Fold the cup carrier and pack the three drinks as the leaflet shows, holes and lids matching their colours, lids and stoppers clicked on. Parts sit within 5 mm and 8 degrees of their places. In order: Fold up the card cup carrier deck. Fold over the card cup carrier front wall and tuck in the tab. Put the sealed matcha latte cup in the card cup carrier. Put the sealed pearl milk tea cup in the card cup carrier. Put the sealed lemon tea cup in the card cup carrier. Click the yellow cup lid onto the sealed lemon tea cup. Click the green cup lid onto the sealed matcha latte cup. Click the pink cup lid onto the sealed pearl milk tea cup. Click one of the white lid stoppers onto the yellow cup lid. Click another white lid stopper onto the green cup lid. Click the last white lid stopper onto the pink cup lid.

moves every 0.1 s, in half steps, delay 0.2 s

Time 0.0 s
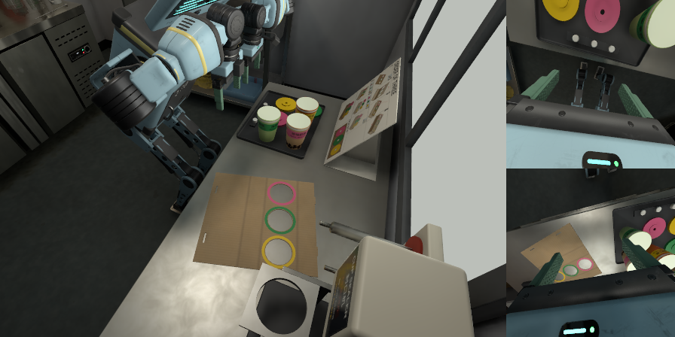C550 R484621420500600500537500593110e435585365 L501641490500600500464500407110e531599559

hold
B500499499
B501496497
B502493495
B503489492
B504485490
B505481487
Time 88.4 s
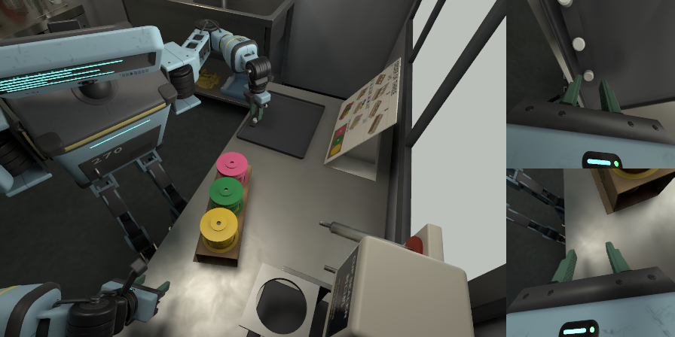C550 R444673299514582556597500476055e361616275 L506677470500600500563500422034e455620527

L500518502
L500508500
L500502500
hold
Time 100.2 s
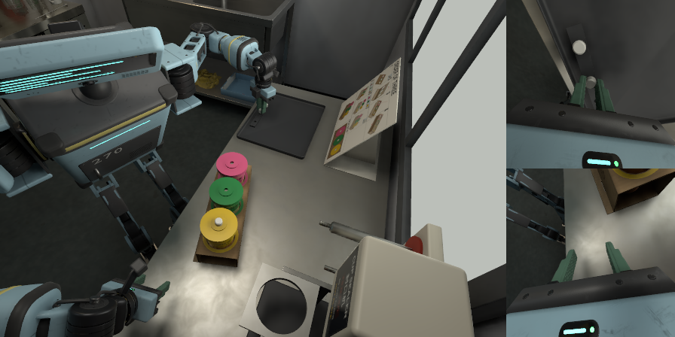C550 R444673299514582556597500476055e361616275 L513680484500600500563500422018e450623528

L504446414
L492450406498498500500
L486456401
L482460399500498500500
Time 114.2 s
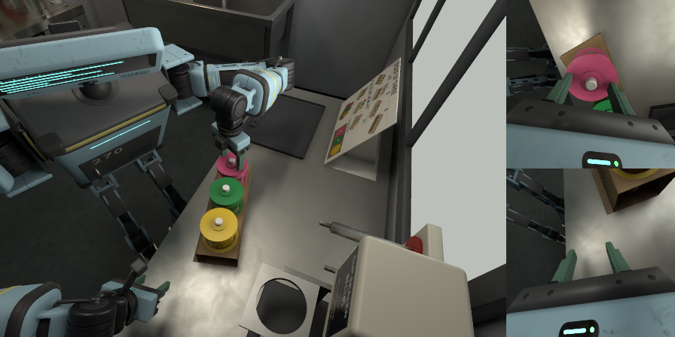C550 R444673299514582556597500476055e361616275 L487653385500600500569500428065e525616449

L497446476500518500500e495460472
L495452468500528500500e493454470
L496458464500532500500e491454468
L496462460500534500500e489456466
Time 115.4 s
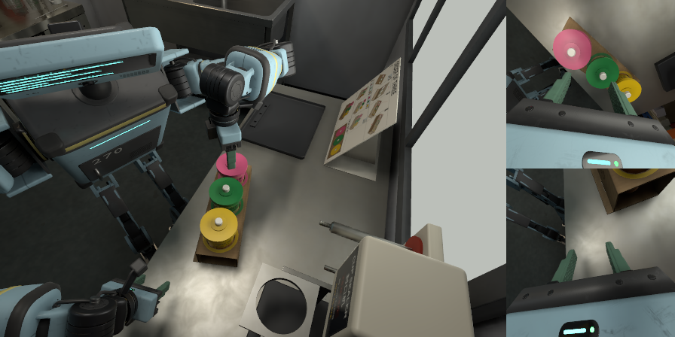C550 R444673299514582556597500476055e361616275 L486630370500600500533500406070e520597435

hold
hold
hold
hold
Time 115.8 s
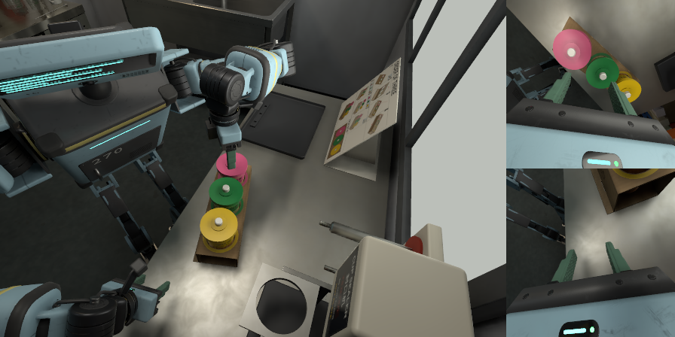C550 R444673299514582556597500476055e361616275 L486630370500600500533500406070e520597435

hold
hold
hold
hold
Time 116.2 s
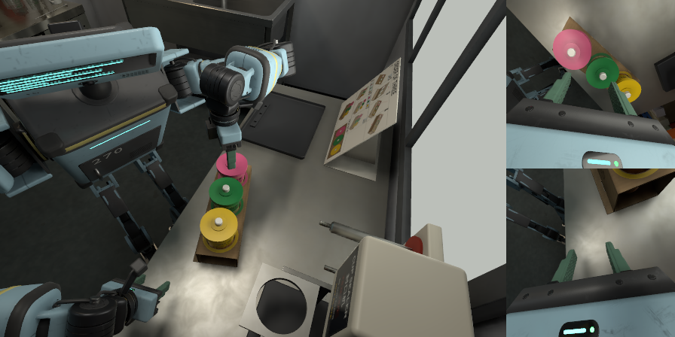C550 R444673299514582556597500476055e361616275 L486630370500600500533500406070e520597435

done
